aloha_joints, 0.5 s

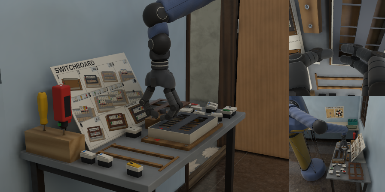R joints 76 38 -104 97 -69 -13 -27, 714 -210 65, -1 0 -100, -100 9 1, 16, tips 0 -20 158, 15 18 160, -15 19 160. Torso joints 815. Camera 136 995 467, 46 -86 -23, -88 -47 -2
[1.331, 0.671, -1.811, 1.700, -1.206, -0.232, -0.474, 0.11, 0.000, -0.020, 0.158, 0.015, 0.018, 0.160, -0.015, 0.019, 0.160, 0.815]

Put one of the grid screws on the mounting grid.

[1.349, 0.689, -1.801, 1.545, -1.194, -0.163, -0.638, 0.11, 0.000, -0.021, 0.158, 0.015, 0.019, 0.160, -0.015, 0.020, 0.160, 0.815]
